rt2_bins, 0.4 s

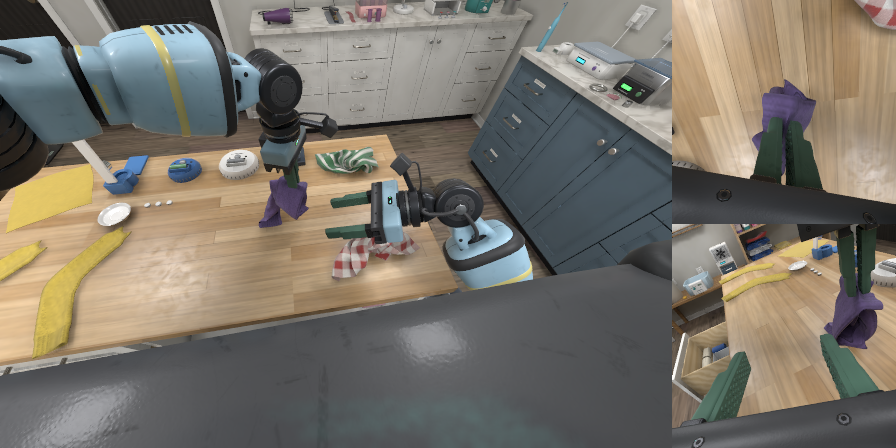R 408 -57 1017, 24 92 -31, 96 -28 -8, 66. L 535 16 1004, 2 -1 -100, -92 38 -3, 6. Base. Head -10 55. Camera 141 -12 1380, 57 -10 -82, -17 -99 0

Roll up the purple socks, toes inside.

0 152 127 124 145 179 124 118 127 128 128 120 107 128 239 128 128 128 128 128
